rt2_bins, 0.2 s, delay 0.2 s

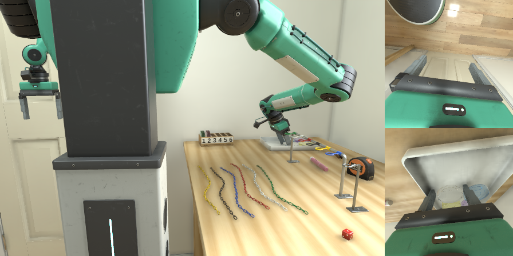R 543 -593 20, 4 -42 -90, 100 7 1, 71. L 315 388 202, 0 0 -100, 0 100 0, 110. Base. Camera -571 -141 333, 98 -1 -20, -1 -100 -1

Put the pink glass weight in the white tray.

0 128 132 143 129 129 128 91 128 128 128 128 128 128 0 128 128 128
